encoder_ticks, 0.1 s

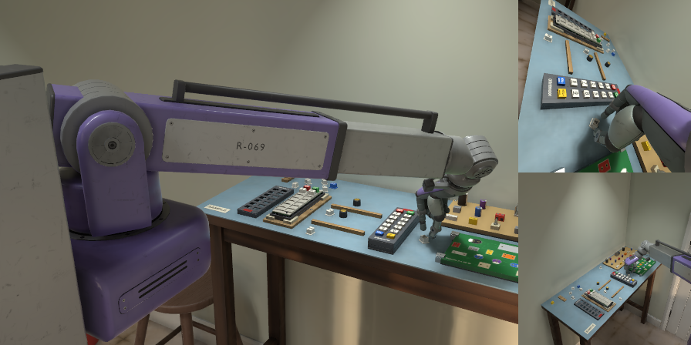R joints 33 78 211 38 -75 -91, 680 -275 31, 0 0 -100, 66 75 0, 6, tips 15 30 122, 15 66 123, 6 36 86, -8 31 78, -18 32 70. Torso joints 681. Base. Camera -411 -571 559, 78 53 -34, 55 -83 -3
2424,2933,211,2480,1192,1014,6,15,30,122,15,66,123,6,36,86,-8,31,78,-18,32,70,681,0,0,2048

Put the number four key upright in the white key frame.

2423,2930,212,2480,1195,1012,6,15,30,122,15,65,123,6,36,87,-9,31,78,-18,32,70,681,0,0,2048
